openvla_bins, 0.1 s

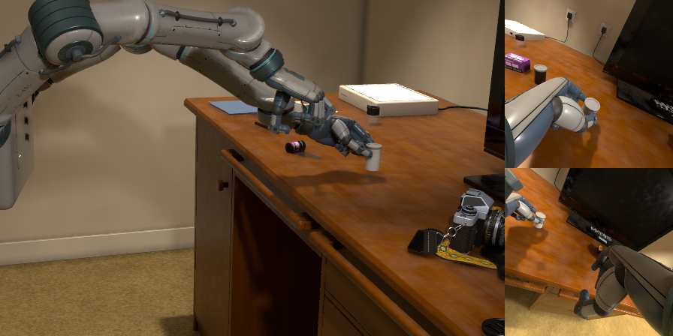R 92 -62 1537, 4 94 33, 100 -6 4, 23, tips 17 18 106, 17 77 105, 6 36 87, -9 31 78, -19 32 70. L 247 -35 1790, 68 67 -31, -57 21 -80, 2, tips 16 -41 122, 15 -82 123, 6 -34 79, -8 -29 67, -17 -31 59. Camera 525, 3 -96 -28

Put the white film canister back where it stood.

128 128 128 128 128 128 63 128 128 128 128 128 128 128 128 128 128 128 128 128 128 128 139 125 138 128 127 126 0 128 128 128 128 128 128 128 128 127 128 128 128 128 128 128
